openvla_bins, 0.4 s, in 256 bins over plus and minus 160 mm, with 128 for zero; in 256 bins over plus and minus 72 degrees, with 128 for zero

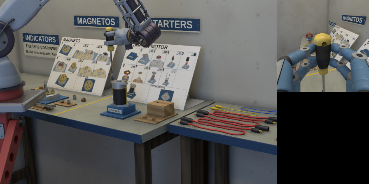R -116 -230 1956, -61 -4 79, 78 -19 59, 25, tips 19 -20 145, 18 21 146, -18 20 146, -18 -18 145. Base. Camera 573, -4 -97 -24

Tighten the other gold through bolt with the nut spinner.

127 128 127 129 159 135 22 128 128 128 128 128 128 128 128 128 128 128 128 128 128 128
